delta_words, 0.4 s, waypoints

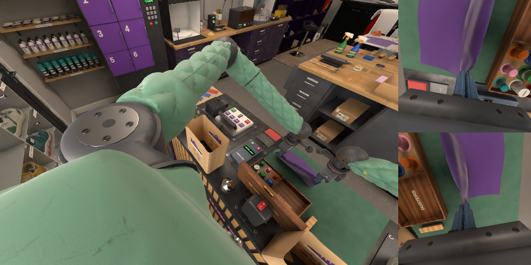R 578 703 280, 0 100 0, 84 0 55, 3. L 471 735 445, 0 100 0, -84 0 -55, 3. Base. Head 55 50. Camera 1698, -1 77 64, 100 1 0

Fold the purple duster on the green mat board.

R left 12 down 14 near 8 open 2 L left 12 down 14 near 8 open 2 B500501500
